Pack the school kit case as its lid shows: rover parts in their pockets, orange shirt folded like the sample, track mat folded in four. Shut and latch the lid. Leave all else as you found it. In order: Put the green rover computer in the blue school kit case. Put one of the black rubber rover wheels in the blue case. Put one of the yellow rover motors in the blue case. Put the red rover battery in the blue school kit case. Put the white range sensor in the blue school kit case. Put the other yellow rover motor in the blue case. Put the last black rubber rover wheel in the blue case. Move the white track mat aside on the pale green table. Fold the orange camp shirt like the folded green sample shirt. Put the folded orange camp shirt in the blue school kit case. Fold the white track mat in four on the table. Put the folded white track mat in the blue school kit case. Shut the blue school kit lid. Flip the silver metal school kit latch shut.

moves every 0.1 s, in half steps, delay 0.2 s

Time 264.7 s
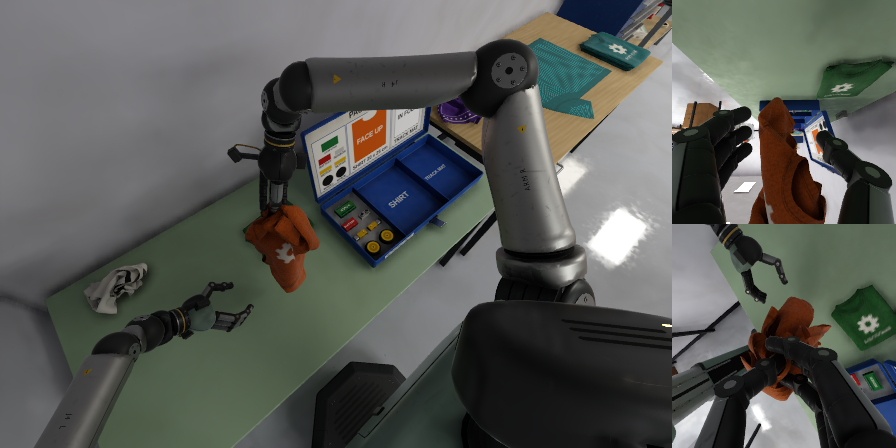C558 R468638353481593469479526594000t500494644i523490641m500511650r477498644e560561352 L438706318560561551439493579072t500546645i523456647m500456647r477456646e411623212

hold
hold
hold
hold
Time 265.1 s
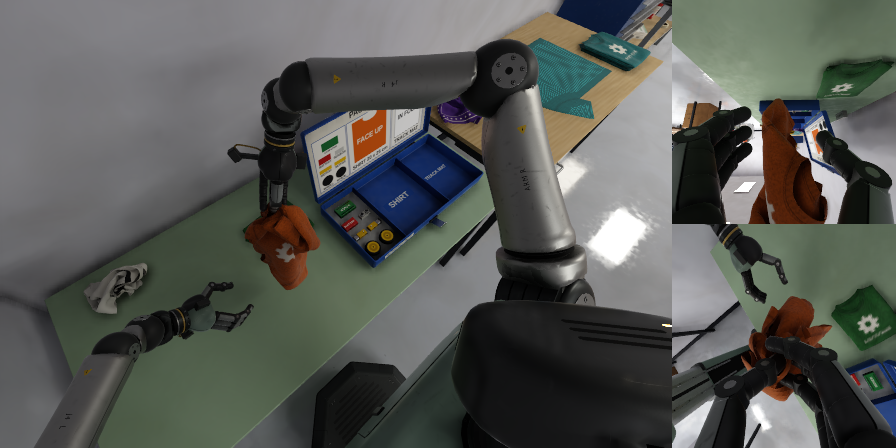C558 R468638353481593469479526594000t500494644i523490641m500511650r477498644e560561352 L438706318560561551439493579072t500546645i523456647m500456647r477456646e411623212

hold
hold
hold
hold
